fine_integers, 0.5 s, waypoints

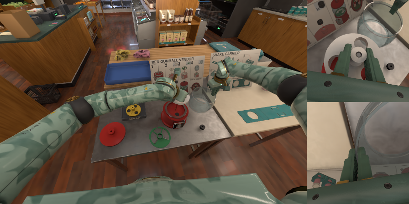R 575 -450 141, 2 -17 -99, -11 98 -17, 4. L 501 -183 244, 52 -57 -64, -73 -68 1, 24. Base. Camera 128 -6 633, 64 -5 -77, -8 -100 0
57486,-45003,14052,-1759,31193,-2705,382,50107,-18326,24376,23580,-10210,10953,2379,0,0,0

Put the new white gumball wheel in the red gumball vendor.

57461,-44993,14137,-1756,31199,-2638,5,50117,-18271,14391,23888,-9750,11085,0,6,-9,0
